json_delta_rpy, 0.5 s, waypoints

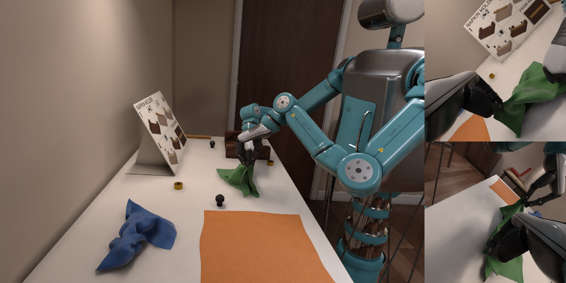R 450 -90 29, 0 0 -100, 11 99 0, 0, tips 13 34 124, 19 45 124, 4 46 124. L 488 64 109, 0 0 -100, -100 8 0, 0, tips 14 -37 125, 19 -51 126, 3 -48 125. Base. Camera 605 895 436, 0 -95 -30, -100 -2 4

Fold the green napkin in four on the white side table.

{"right": {"position": {"x": -0.9, "y": 0.4, "z": -2.0}, "rotation": {"roll": -0.1, "pitch": 0.0, "yaw": -0.7}, "grip": 0.24, "thumb": {"thumb_x": 1.7, "thumb_y": -11.6, "thumb_z": 0.0}, "index": {"index_x": 1.3, "index_y": 24.2, "index_z": 2.5}, "middle": {"middle_x": 0.3, "middle_y": 23.6, "middle_z": 1.5}}, "left": {"position": {"x": -0.2, "y": -0.3, "z": -0.7}, "rotation": {"roll": 0.0, "pitch": 0.1, "yaw": 0.0}, "thumb": {"thumb_x": 3.0, "thumb_y": -19.4, "thumb_z": -7.1}, "index": {"index_x": 0.8, "index_y": 13.8, "index_z": -5.8}, "middle": {"middle_x": 0.9, "middle_y": 4.1, "middle_z": -2.1}}, "base": {"forward": 0.1, "left": 0.7, "turn_left": 0.0}}
